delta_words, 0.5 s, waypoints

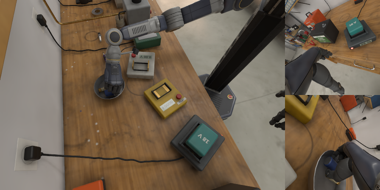R -143 600 334, -31 94 -17, 27 -9 -96, 21, tips 15 21 124, 15 72 125, 6 44 74, -10 40 66, -21 39 60. L 452 454 179, 0 100 0, 49 0 87, 96, tips 15 12 123, 21 -106 124, 4 -106 125, -13 -107 122, -28 -104 102. Camera 627, -1 89 45, 100 1 0

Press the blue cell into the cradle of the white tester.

R left 5 down 2 near 3 tipaway 0 open 1t500500500i499501500m500500501r500500500l500501500 L near 1
